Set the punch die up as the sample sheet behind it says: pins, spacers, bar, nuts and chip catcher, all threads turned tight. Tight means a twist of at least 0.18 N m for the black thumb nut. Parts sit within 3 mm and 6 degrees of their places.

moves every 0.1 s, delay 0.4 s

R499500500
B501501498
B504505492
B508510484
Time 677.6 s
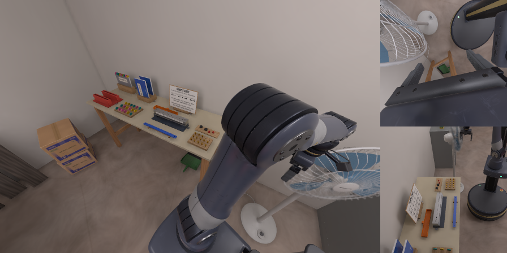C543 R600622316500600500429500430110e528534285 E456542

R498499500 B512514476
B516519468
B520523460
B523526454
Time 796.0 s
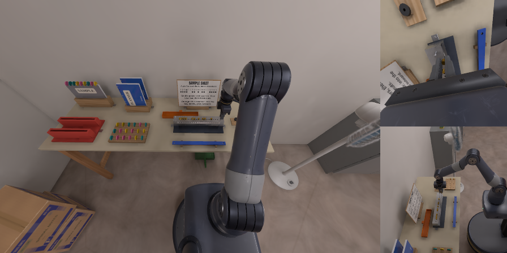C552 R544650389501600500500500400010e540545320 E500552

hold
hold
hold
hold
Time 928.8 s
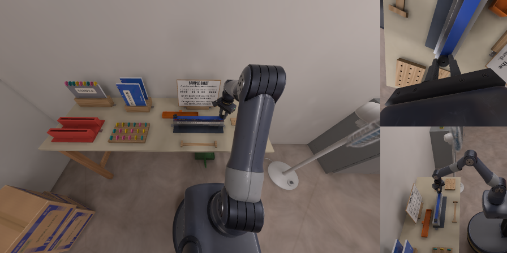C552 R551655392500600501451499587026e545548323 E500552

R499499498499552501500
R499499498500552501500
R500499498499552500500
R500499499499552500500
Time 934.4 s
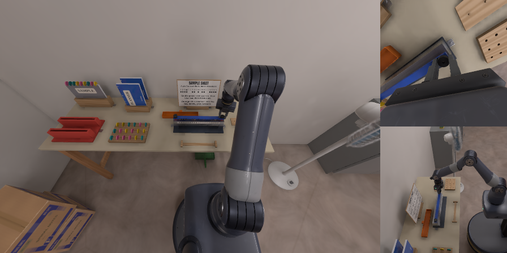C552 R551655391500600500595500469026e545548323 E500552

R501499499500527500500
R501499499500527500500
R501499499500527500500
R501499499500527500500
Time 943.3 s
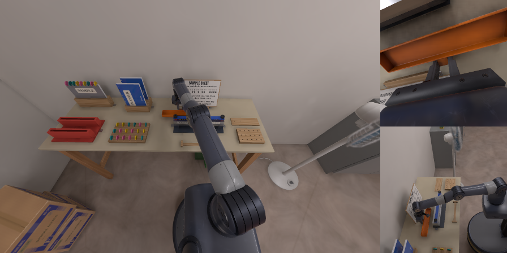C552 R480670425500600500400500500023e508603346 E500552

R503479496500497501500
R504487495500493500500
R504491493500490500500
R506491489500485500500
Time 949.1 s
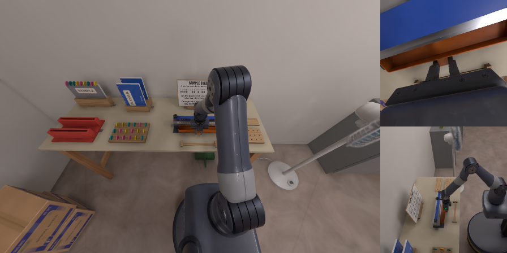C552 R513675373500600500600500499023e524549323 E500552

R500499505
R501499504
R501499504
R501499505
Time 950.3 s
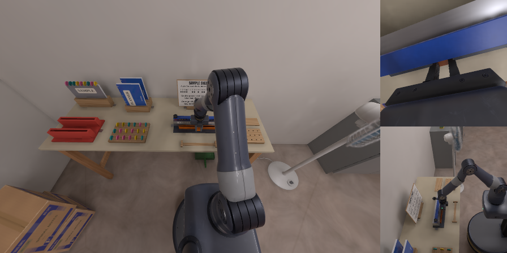C552 R513675380499600500600501499023e525552326 E500552

hold
hold
hold
hold
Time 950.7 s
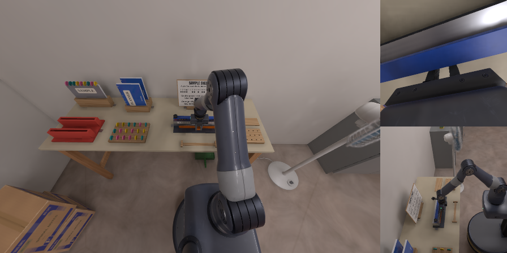C552 R513675382500600500600500499023e525553327 E500552

hold
hold
R500500499500500500515
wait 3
R501497497
R501493492500502500500
R502487485500504500532
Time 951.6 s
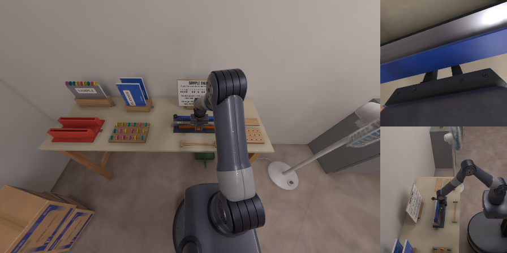C552 R512675382500600500600500499038e524553327 E500552

R506482479500506500500
R515477476500508500500
R526474478500511500500
R534473480500514500500
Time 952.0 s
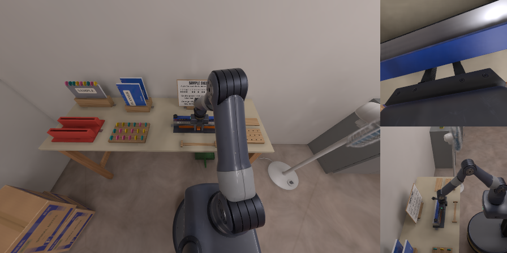C552 R513674379500600500600500497038e525550324 E500552

R539472480500516500500
R542470480499516500500
R542470480499515500500
R539472481500515500500
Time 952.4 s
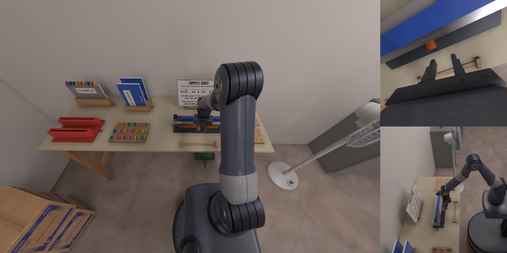C552 R521664370500600501599500483043e531541314 E500552

R537474482500514500500
R530478485499511500500
R520485490499508499500
R511492495500504499500
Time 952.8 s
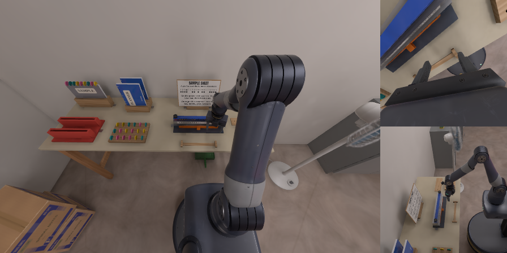C552 R538651362499600501592501461070e539532301 E500552

hold
hold
hold
hold
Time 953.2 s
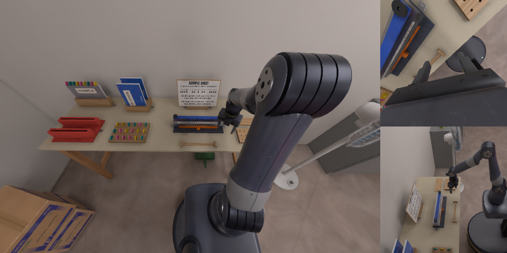C552 R549643357500600500585501447070e542529293 E500552

hold
hold
hold
hold
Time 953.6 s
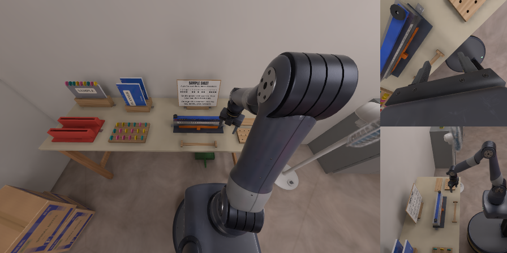C552 R550643356500600500585500447070e542529293 E500552

hold
hold
hold
hold
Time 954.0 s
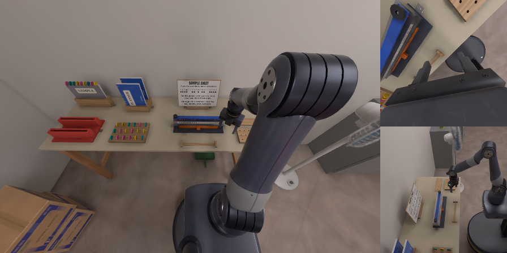C552 R550643357500600500585500447070e542529293 E500552

hold
hold
hold
hold
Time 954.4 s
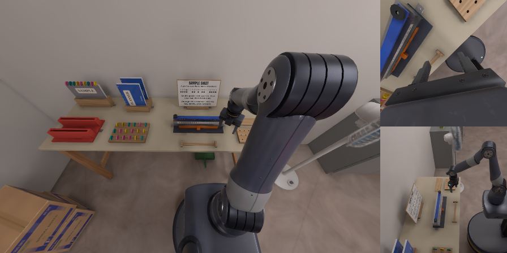C552 R550643357500600500585500447070e542529293 E500552

done
